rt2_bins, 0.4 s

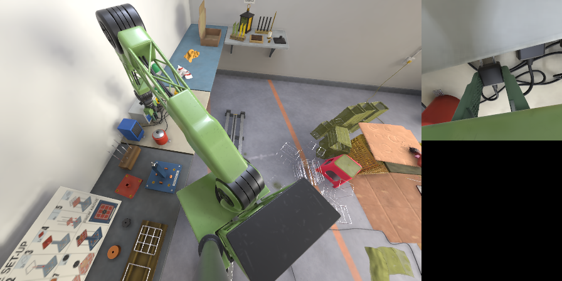R 874 158 44, 0 1 -100, 75 -66 -1, 36. Base. Camera -1 160 922, 45 -27 -85, -51 -86 0

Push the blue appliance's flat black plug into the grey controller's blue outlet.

0 129 129 128 128 128 128 188 128 128 128
